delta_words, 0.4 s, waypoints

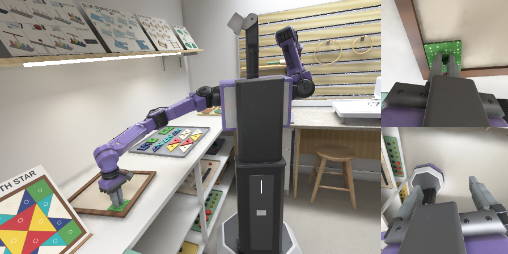R 693 241 1475, 0 100 0, 99 0 -11, 94. L -356 532 720, 0 100 0, 49 0 87, 13. Base. Camera 564, -3 32 95, 99 11 0

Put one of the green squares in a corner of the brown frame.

R right 0 L right 1 open 20 B500500500
